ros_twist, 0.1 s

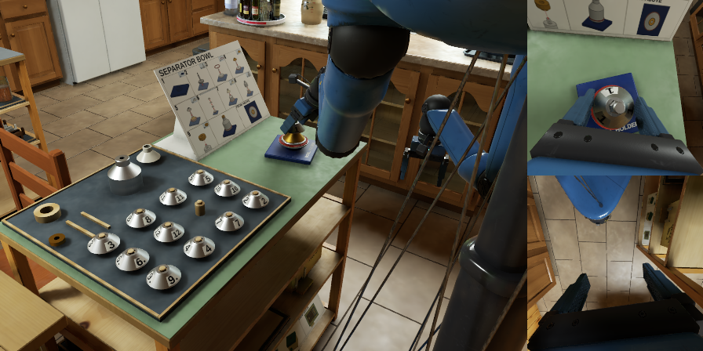R 360 -302 879, -2 1 -100, 75 66 -1, 94. L 668 -31 975, 52 21 -83, 36 -93 -1, 70. Base. Camera -429 647 1579, 75 -40 -53, -45 -89 2

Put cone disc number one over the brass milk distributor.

right_twist: {linear: {x: 0.000, y: 0.000, z: 0.000}, angular: {x: 0.00, y: 0.00, z: 0.00}}
right_gripper: {position: 0.094}
left_twist: {linear: {x: 0.006, y: -0.002, z: -0.072}, angular: {x: 0.00, y: 0.00, z: 0.00}}
left_gripper: {position: 0.061}
cmd_vel: {linear: {x: 0.000, y: 0.000}, angular: {z: 0.00}}
